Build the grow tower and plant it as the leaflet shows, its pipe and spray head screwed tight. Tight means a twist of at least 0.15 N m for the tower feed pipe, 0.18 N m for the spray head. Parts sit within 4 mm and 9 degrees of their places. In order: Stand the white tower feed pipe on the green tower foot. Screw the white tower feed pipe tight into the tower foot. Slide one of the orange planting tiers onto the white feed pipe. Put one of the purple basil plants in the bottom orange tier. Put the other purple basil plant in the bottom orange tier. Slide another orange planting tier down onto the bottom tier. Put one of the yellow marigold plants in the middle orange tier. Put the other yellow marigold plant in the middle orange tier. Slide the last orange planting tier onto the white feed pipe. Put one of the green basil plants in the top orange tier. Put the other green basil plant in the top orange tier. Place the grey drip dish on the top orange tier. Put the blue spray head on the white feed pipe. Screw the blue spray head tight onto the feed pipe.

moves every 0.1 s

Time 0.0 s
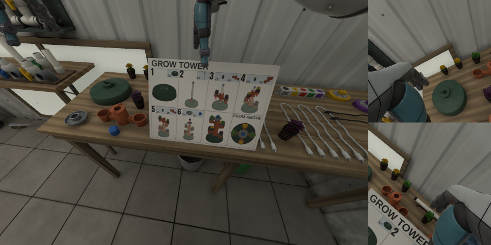C549 R514538353500600500496500600119t521486652i530630654m506630655e625514304 L396525354500600500503500400119t522514652i530370654m506370654e339536254

hold
R500499500 L500499500
R500495500e498504502 L500495500e501500502
R500490499e496506504 L500490499e503498504
R500486499e496503503 L500486499e504494505
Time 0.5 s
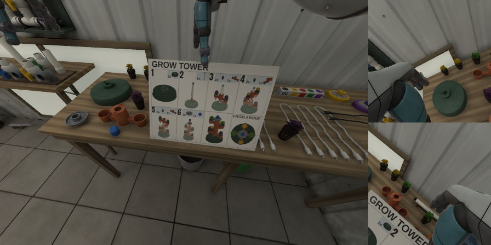C549 R514538354500600500496500600119t521486652i530630654m506630655e625517305 L396525354500600500503500400119t522514652i530370654m506370654e339537255

R500483499e496497502 L500483499e504490503
R500480499e495493501 L500480499e504486503
R500475500e495488500 L500475500501500500500e504482503
R500473500e494488501 L500473500e505483506
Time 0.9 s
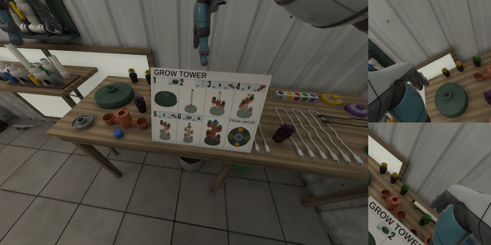C549 R514538356500600500496500600119t521486652i530630654m506630655e623523308 L395525356500600500503500400119t522514652i530370654m506370654e341541259

R500475500e494489501 L501474500e505483506
R500477500e495488500 L501476500e505483505
R500477500501500500500e496485499 L500477500e504481503
R500478500e497484499 L499478500e504481502
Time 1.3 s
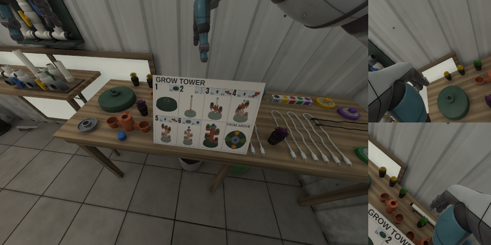C549 R514537358500600500496500600119t521486652i530630654m506630655e621526311 L395523358500600501503501400119t522514652i530370654m506370654e343542263

R500479500e497484499 L500479500e503481501
R500478500e496484499 L500478500e503481502
R500480500e497485499 L500479500e503482502
R500479500e497485500 L500479500e503483502
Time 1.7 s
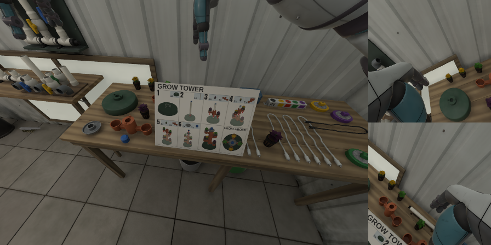C549 R514537360500600501496499600119t521486652i530630654m506630655e619529312 L395523360500600500503501400119t522514652i530370654m506370654e344543266

R500480501e497485499 L500480500e503483502
R500480500e497485499 L500480500e503482501
R500478500e497483499 L500478500e503480501
R500474500e496481499 L500475500e503479502
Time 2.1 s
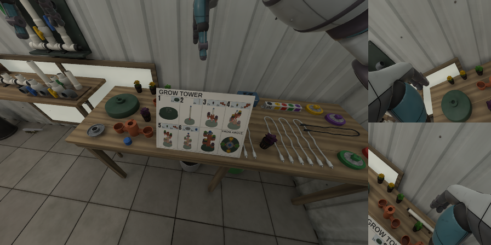C549 R514537362500600501496499600119t521486652i530630654m506630655e618531314 L395524363500600501503501400119t522514652i530370654m506370654e345545269

R500478500e497482499 L500478500e503480501
R500478500e497482498 L500477500e502479500
R500477500e497481498 L500476500e503478500
R500473500e497479498 L501474499e503477500
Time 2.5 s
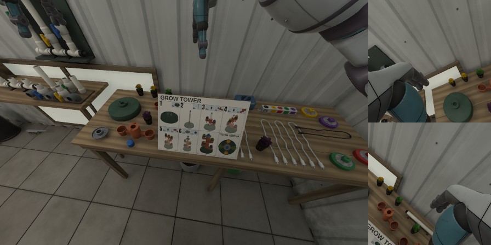C549 R514537365500600501496499600119t521486652i530630654m506630655e617533316 L395523365500600501503501400119t522514652i530370654m506370654e346546272

R500474499e497478497 L501474499e503477500
R500474499e498478497 L500474500e503476499
R500475500e498479496 L500475500501500500500e503476498
R500474500e497478496 L500474500e503476498
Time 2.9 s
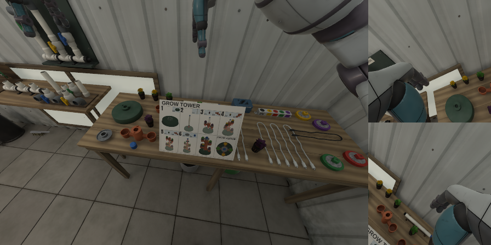C549 R514537368500600501496499600119t521486652i530630654m506630655e616535318 L395524368500600501503501400119t522514652i530370654m506370654e347547275

R500475500e498478495 L500475499e503475497
R500475499501500500500e498477494 L500475499e503475497
R500476499e498479494 L500476499e503476497
R500477499e497480494 L500477500e504477497
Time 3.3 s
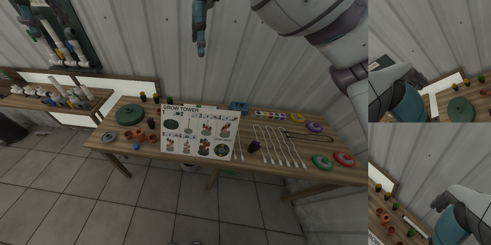C549 R514538372500600501496499600119t521486652i530630654m506630655e615537321 L395525372500600501503501400119t522514652i530370654m506370654e348549278

R500479500e497481493 L500479500e504477496
R500479500e497480491 L500479500e504477495
R500479500e496480490 L500479500e505477495
R500482500e496482489 L500482500e506478494
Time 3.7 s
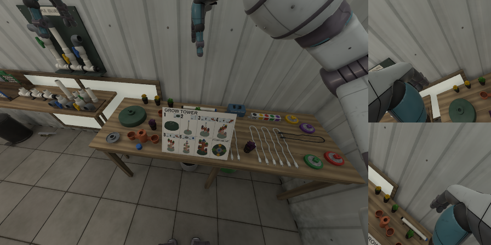C549 R514541379500600501496499600119t521486652i530630654m506630655e613541324 L395527379500600501503501400119t522514652i530370654m506370654e350551283

R500487501e497484487 L500486501e506479492
R500492501499500500500e497489489 L500491502499500500500e506484493
R500496502e495497493 L500497502e505492497
R500503502499500500500e495507499 L500503503e504501501
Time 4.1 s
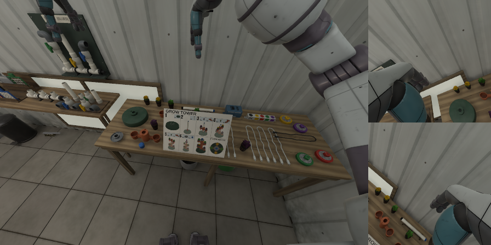C549 R513546388500600500496500600119t521486652i530630654m506630655e611546328 L394533388500600500503500400119t522514652i530370654m506370654e351554289

R500504503e496507502 L500503503e503504503
L500499502500500500500
R500495500
hold
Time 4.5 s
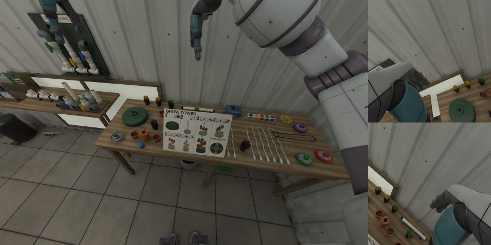C549 R513548388500600500496500600119t521486652i530630654m506630655e611548328 L394534388500600499503499400119t522514652i530370654m506370654e352555289

R500497498500500500500
R501499498 L500499498
R502505498e506498497 L500506498
R505513496e514496492 L501515495
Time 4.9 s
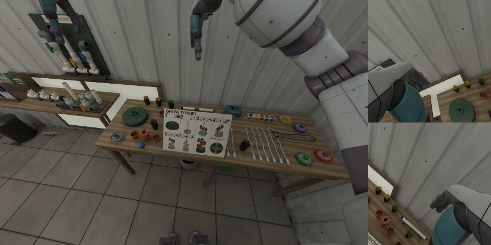C549 R514548388500600500496500600119t521486652i530630654m506630655e611548328 L394535388500600500503500400119t522514652i530370654m506370654e352555289

R510523491e522500487 L502528490
R514531487e525510485 L502536486
R516537485e525519484 L502545483
R515535487 L502548483
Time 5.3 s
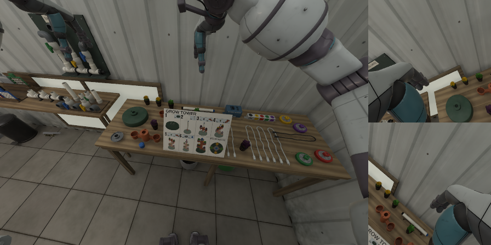C549 R518560384500600500496500600119t521486652i530630654m506630655e620551322 L395549383500600500503500400119t522514652i530370654m506370654e347562281

R511524491 L502546484
R506516495 L502541486
R502506498 L501530490
R500502499 L500518494
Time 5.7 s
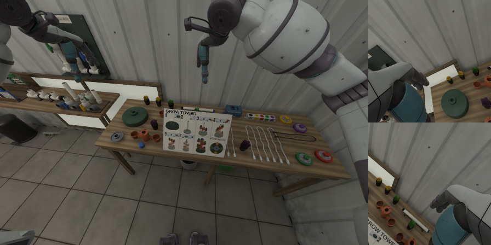C549 R522567381500600500496500600119t521486652i530630654m506630655e625555319 L396565378499600500503500400119t522514652i530370654m506370654e342568269

L500508498
hold
hold
L501499500
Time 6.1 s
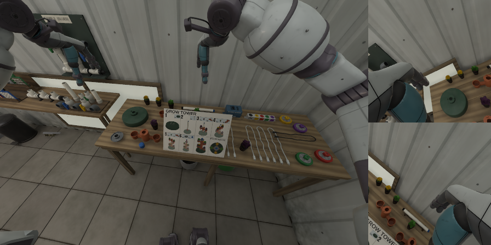C549 R521568381500600500496500600119t521486652i530630654m506630655e625555319 L396568377500600500503500400119t522514652i530370654m506370654e342568268

hold
hold
hold
B502503499
B506508497
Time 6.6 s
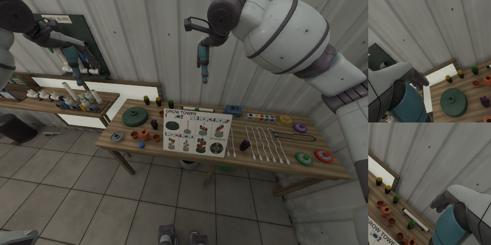C549 R521567381500600500496500600119t521486652i530630654m506630655e624555319 L396567377500600500503500400119t522514652i530370654m506370654e342568268

B511513495
B515518493
B518522491
B521526490
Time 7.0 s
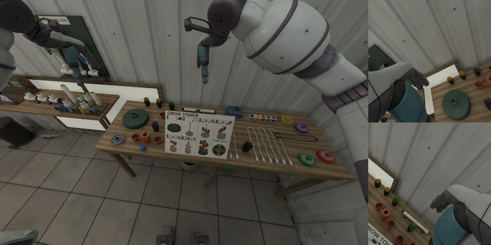C549 R521567381500600500496500600119t521486652i530630654m506630655e624555319 L396567377500600500503500400119t522514652i530370654m506370654e342568268

B524530488
B527533487
B529536486
B531538486
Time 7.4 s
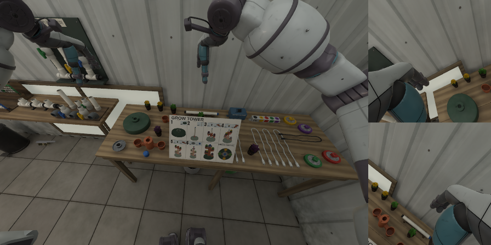C549 R521567381500600500496500600119t521486652i530630654m506630655e624555319 L396567377499600500503500400119t522514652i530370654m506370654e341568268

B532540485
B533540484
B533540484
B533540484
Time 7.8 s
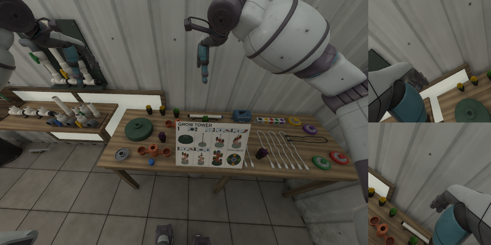C549 R521567381500600500496500600119t521486652i530630654m506630655e625555319 L396568377500600500503500400119t522514652i530370654m506370654e342568268

B532539485
B531537485
B528535487
B526532488
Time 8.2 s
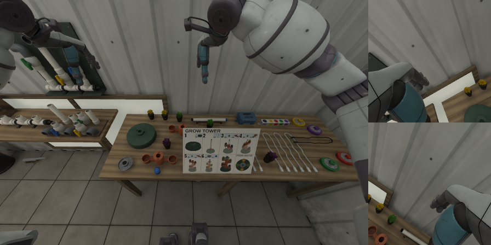C549 R522567381500600500496500600119t521486652i530630654m506630655e625555318 L396568377500600500503500400119t522514652i530370654m506370654e342568268

B523528489
B520524490
B516520492
B513516494
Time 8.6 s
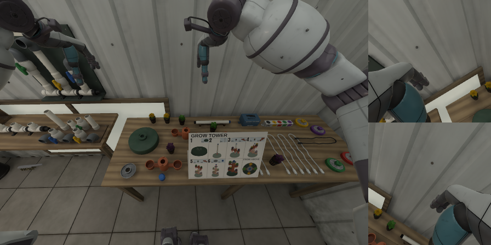C549 R522567381500600500496500600119t521486652i530630654m506630655e625555318 L396568377500600500503500400119t522514652i530370654m506370654e342568268

B509511496
B505506498
hold
hold
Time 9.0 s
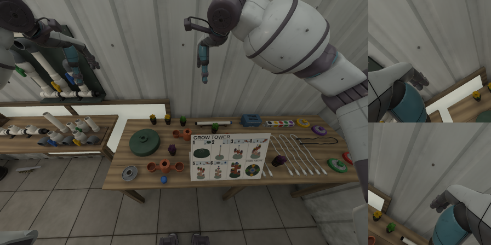C549 R522568381500600500496500600119t521486652i530630654m506630655e625555318 L396568377500600500503500400119t522514652i530370654m506370654e342568268

hold
hold
hold
hold
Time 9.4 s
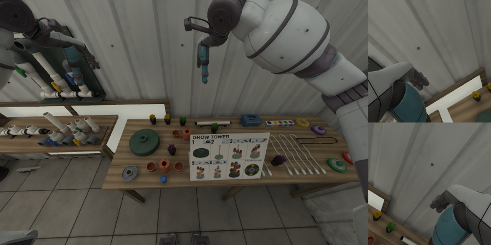C549 R521567381500600500496500600119t521486652i530630654m506630655e624555319 L396567377500600500503500400119t522514652i530370654m506370654e342568268

Re503492499
Re507480497
Re510470494
Re510467493
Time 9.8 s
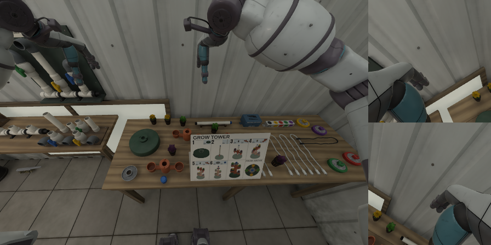C549 R521568381500600500496500600119t521486652i530630654m506630655e627549318 L396567377500600500503500400119t522514652i530370654m506370654e342568268

R500499500e509467493
Re508469494
Re507469493
Re505468493
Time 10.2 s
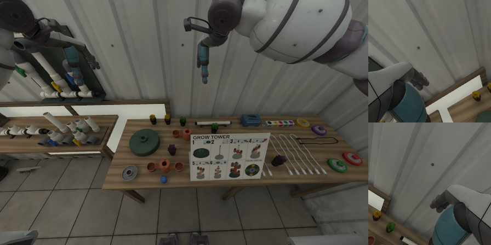C549 R522568381500600499496501600119t521486652i530630654m506630655e630536315 L396568377500600500503500400119t522514652i530370654m506370654e342568268

Re504468492
Re503469492
Re502469492
Re501468492
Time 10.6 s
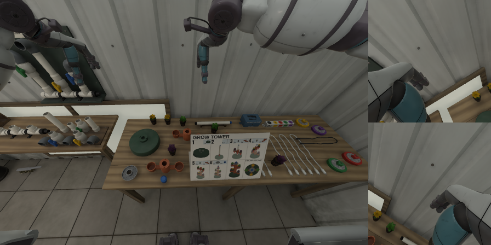C549 R521568381500600500496500600119t521486652i530630654m506630655e631523312 L396567377500600500503500400119t522514652i530370654m506370654e342568268

Re500469492
R499499500e499469492
Re498468491
Re496470492
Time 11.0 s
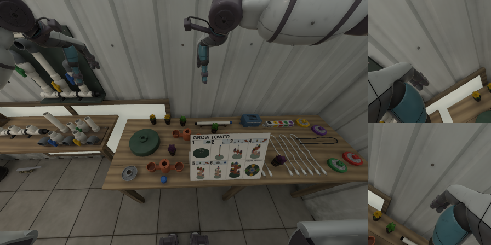C549 R521568381500600499496501600119t521486652i530630654m506630655e630511309 L396567377500600500503500400119t522514652i530370654m506370654e342568268

Re495469491
Re493468491
Re493468490
Re490467490
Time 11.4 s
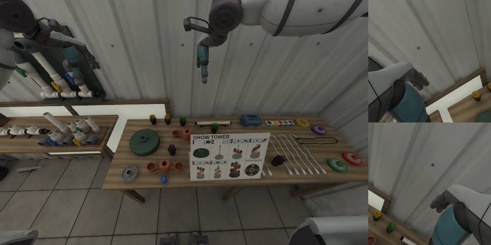C549 R521568381500600499496501600119t521486652i530630654m506630655e628498306 L396568377500600500503500400119t522514652i530370654m506370654e342568268

Re490467489
Re489467489
Re488468489
Re486471491
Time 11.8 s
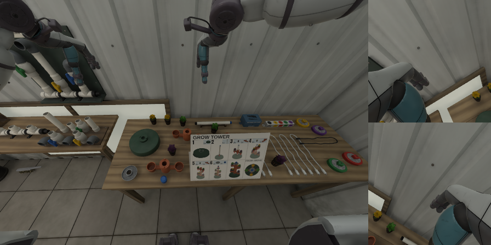C549 R522568381500600499496501600119t521486652i530630654m506630655e623485302 L396568377500600499503499400119t522514652i530370654m506370654e342569268

hold
Re495490497
hold
hold
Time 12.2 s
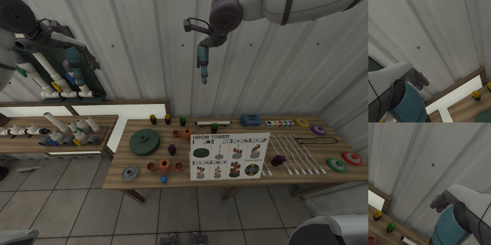C549 R521568381500600500497500600119t521486652i530630654m506630655e620480300 L396568377500600500503500400119t522514652i530370654m506370654e342569268

hold
hold
R505503503500500501500e510512502 L497506499
R511508507500500502500t500501501i500499501m500498500e519525503 L493513497500502499500e499503496
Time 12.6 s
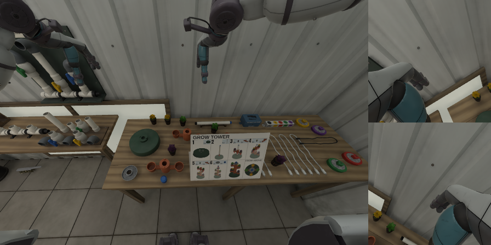C549 R522568381500600500496500600119t521486652i530630654m506630655e621481300 L396568377500600500503500400119t522514652i530370654m506370654e342569268

R519524511500500504500t500505501i500495501m500495500 L486528495500505496500e488504471
R522535515500500505500t500508501i500492501m500492500 L480536493501508492500
R524547515500500505500t500511501i500491500m500490500e524542504 L475546490500511490500
R523552514500500504500t500511501i500495499m500489500e524550506 L472550490499512489500
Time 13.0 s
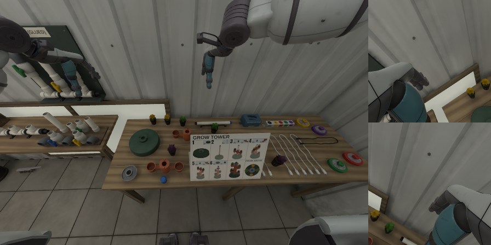C549 R530580386494600499496501600106t521494653i530619657m506622654e630495301 L389581374508600499493500400119t522514652i530370654m506370654e336569253

R524552515500500504500i500497498m500489500 L472551491499512488500
R525552516500500504500i500496499m500490500 L472551492498512488500
R525552517500501505500t500502498i500493499m500490500e514533500 L473551492498513489500
R524552516500501505500t500505499i500491500m500489500e514538500 L473550492498513489500
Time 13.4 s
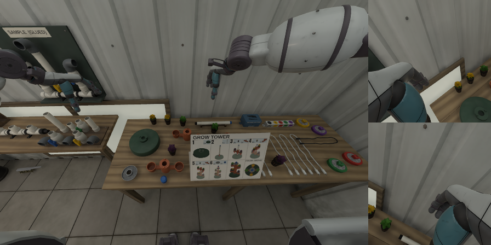C549 R539601392488599499497501600087t522502654i530611655m506608654e637512302 L379601371522597494475500403119t522514652i530370654m506370654e333569241

R524552515500500504500t500508500i500490500m500489500e515544499 L471550490497512490500
R524553515501500504500t500510500i500490500m500489500e513542498 L469549490496512490500
R525551516501500505500t500511500i500490500m500495500e509533498 L469544490496512491500
R524551516501500505500t500510500i500495500m500495500e505528500 L470538490496511492500
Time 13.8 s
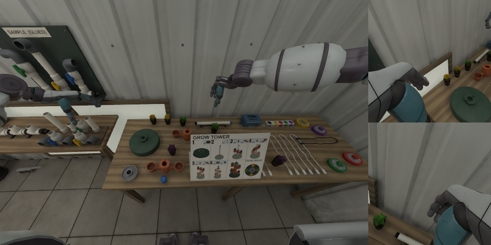C549 R548621399482598499497500600063t522514653i530599655m506595654e642527302 L368620366534593485459501409119t522514652i530370654m506370654e335576240

R525553515500500504500t500510500i500495500e503528502 L476529492497507495500
R524552515500501504500t500501500m500498500e501528502 L484517495498504498500
R524551515500501504500t501511499i500489499m500495499e498526504 L493507497
R524552515t500501500i500498500m500499500e496526506
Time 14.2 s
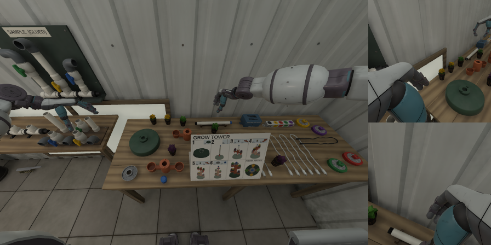C549 R558642405477597498497501600049t522522653i530592655m506591654e642538303 L361628364537591480452500412119t522514652i530370654m506370654e337580242

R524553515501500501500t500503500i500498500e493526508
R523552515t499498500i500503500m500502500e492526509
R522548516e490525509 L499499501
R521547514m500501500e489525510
